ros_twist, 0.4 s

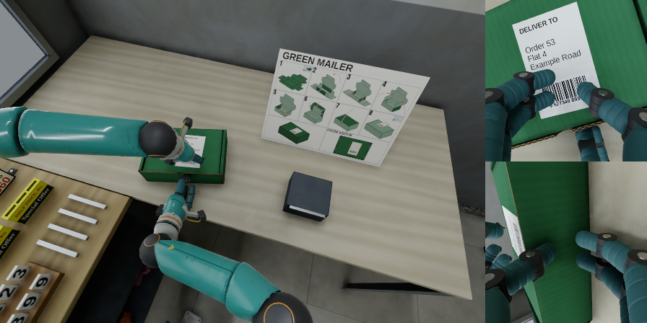R 511 231 50, 80 33 -50, -46 -19 -87, 18, tips 0 -18 145, 12 17 147, -12 17 146. L 577 262 109, 35 16 -92, 8 -99 -14, 20, tips 0 19 145, 12 -18 146, -12 -18 147. Base. Camera 354 -39 706, 42 22 -88, 48 -88 1

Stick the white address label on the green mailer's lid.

right_twist: {linear: {x: 0.000, y: 0.000, z: 0.000}, angular: {x: 0.00, y: 0.00, z: 0.00}}
right_gripper: {position: 0.019}
right_thumb: {thumb_x: 0.000, thumb_y: 0.000, thumb_z: 0.000}
right_index: {index_x: 0.000, index_y: 0.000, index_z: 0.000}
right_middle: {middle_x: 0.000, middle_y: 0.000, middle_z: 0.000}
left_twist: {linear: {x: 0.136, y: 0.059, z: -0.002}, angular: {x: 0.00, y: 0.01, z: -0.03}}
left_gripper: {position: 0.000}
left_thumb: {thumb_x: 0.000, thumb_y: -0.036, thumb_z: -0.012}
left_index: {index_x: 0.000, index_y: 0.027, index_z: -0.011}
left_middle: {middle_x: 0.000, middle_y: 0.028, middle_z: -0.010}
cmd_vel: {linear: {x: 0.000, y: 0.000}, angular: {z: 0.000}}
